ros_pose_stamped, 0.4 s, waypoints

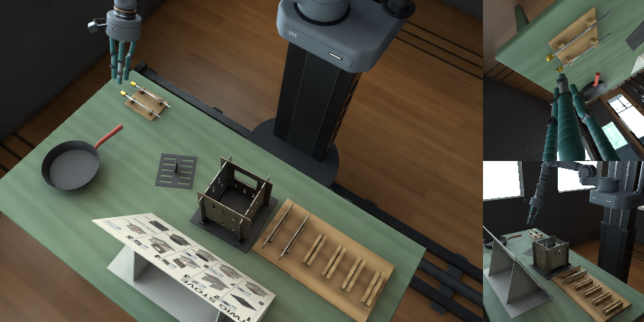R 415 -476 851, 45 8 -89, -17 99 0, 27. Base. Camera 970 341 1960, -42 -26 -87, -57 82 3
pose: {position: {x: 0.4154, y: -0.4759, z: 0.8515}, orientation: {x: -0.082, y: 0.968, z: 0.019, w: 0.236}}
gripper: {position: 0.0268}
base: {forward: 0.0000, left: 0.0000, turn_left: 0.000}

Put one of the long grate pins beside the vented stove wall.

pose: {position: {x: 0.3452, y: -0.4853, z: 0.8403}, orientation: {x: -0.039, y: 0.949, z: 0.092, w: 0.298}}
base: {forward: 0.0000, left: 0.0002, turn_left: 0.000}
